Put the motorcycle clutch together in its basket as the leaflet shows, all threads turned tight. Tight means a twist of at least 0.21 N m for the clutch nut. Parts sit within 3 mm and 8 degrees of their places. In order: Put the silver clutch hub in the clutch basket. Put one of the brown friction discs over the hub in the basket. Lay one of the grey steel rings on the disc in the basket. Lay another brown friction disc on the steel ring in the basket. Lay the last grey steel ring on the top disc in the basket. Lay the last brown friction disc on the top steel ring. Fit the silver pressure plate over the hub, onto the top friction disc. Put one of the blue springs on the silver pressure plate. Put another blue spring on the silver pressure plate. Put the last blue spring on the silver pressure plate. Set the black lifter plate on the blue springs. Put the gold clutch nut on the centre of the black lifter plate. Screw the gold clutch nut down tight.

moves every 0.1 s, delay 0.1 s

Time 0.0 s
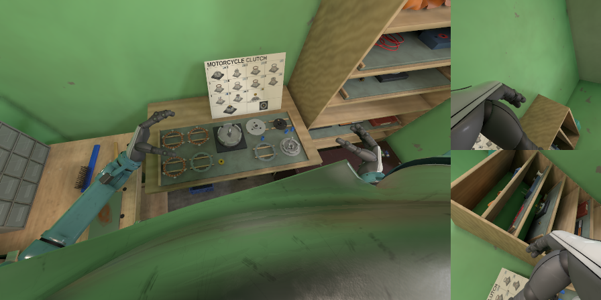C563 R598615325443491581578523558096t515488623i521606624m504606625e586587209 L461603316599487506511540409096t515512623i521394624m504394625e403599227

hold
R500502500 L500501500
R500505500e504503500 L500505500e497503501
R500510500e507507500 L500511500e495508502
R500516500e508512500 L500517500e494514502
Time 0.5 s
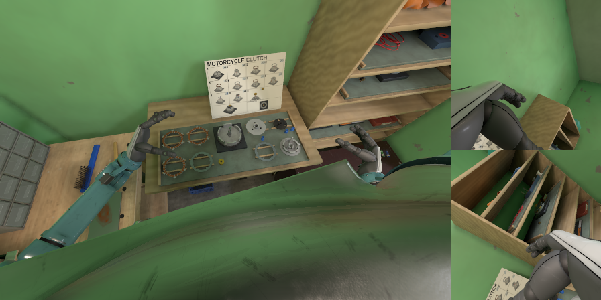C563 R598615325443491581578523558096t515488623i521606624m504606625e586587209 L461603316599487506511540409096t515512623i521394624m504394625e403598227

R500521500e507516500 L500520500e496518502
R500525500e506519501 L500525500e497520503
R500527500e505520502 L500527500e498521504
R500526500e504520502 L500526500e498521503
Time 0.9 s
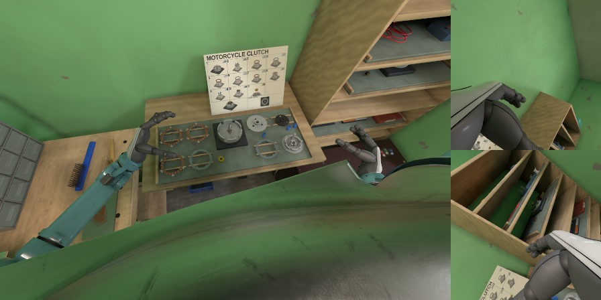C563 R598616324443491581578523558096t515488623i521606624m504606625e589586209 L461603316599487506511540409096t515512623i521394624m504394625e401597228

R500523500e503520501 L500523500e498520502
R500522500e503519501 L500522500e498520502
R500520500e503518500 L500520500e497520501
R500521500e503519500 L500521500e497520501
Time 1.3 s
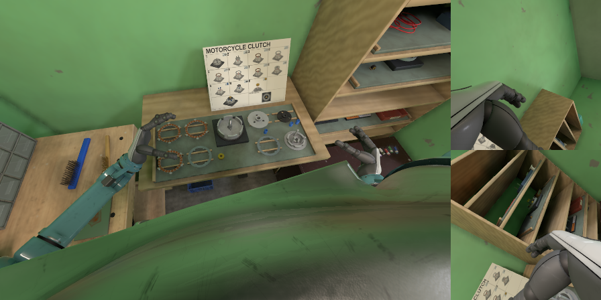C563 R598617324443491581578523558096t515488623i521606624m504606625e591584209 L462605315599487506511540409096t515512623i521394624m504394625e400596229

R500522500e503519501 L500522500e498521501
R500521500e502519501 L500521500e498521501
R500521500e502519501 L500521500e498520501
R500520500e502518501 L500520500e497520501
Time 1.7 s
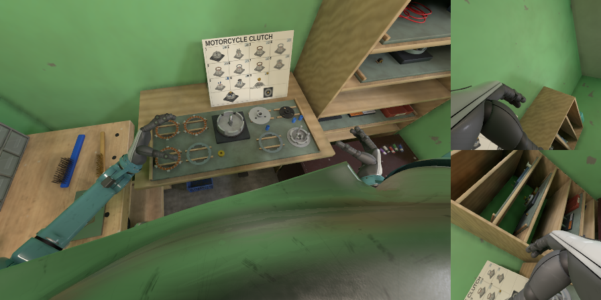C563 R598617323443491581578523558096t515488623i521606624m504606625e592583209 L462604315599487506511540409096t515512623i521394624m504394625e400595228

R500521500e503518501 L500521500e497520501
R500521500e503518501 L500522500e497520501
R500521500e503518501 L500522500e497520501
R500522500e502518502 L500521501e497521501
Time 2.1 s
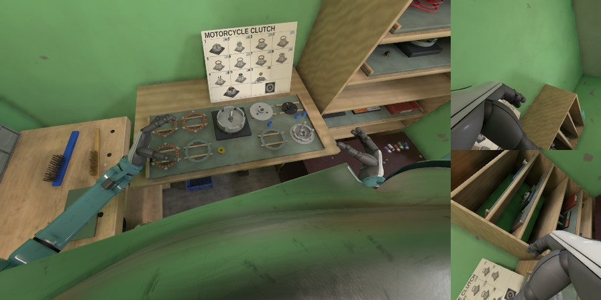C563 R599616322443491581578523558096t515488623i521606624m504606625e594581208 L462604314599487506511540409096t515512623i521394624m504394625e399595228

R500522500e502519502 L500521501e497521501
R500522500e503518502 L500522500e497521501
R500521500e503517502 L500522500e496520501
R500520500e503517502 L500520500e496520501
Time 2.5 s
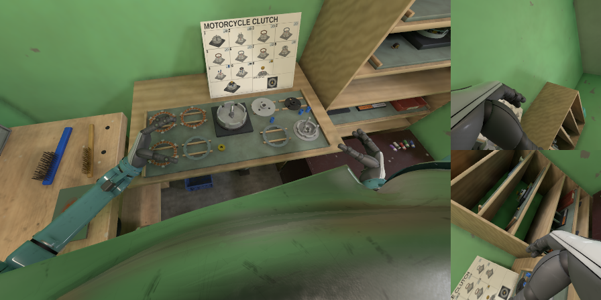C563 R599616320443491581578523558096t515488623i521606624m504606625e595580207 L463604312599487506511540409096t515512623i521394624m504394625e398594227

R500517500e503515501 L500517500e495519501
R500513500e504512500 L500513500e494515500
R500507500e504506501 L500507500e495508501
Re503501501
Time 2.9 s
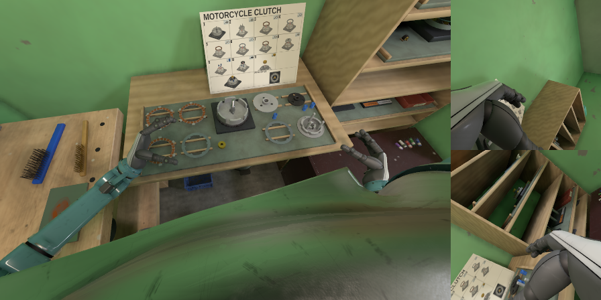C563 R600615319443491581578523558096t515488623i521606624m504606625e597578206 L463602311599487506511540409096t515512623i521394624m504394625e397593226

hold
hold
hold
hold
B502492496
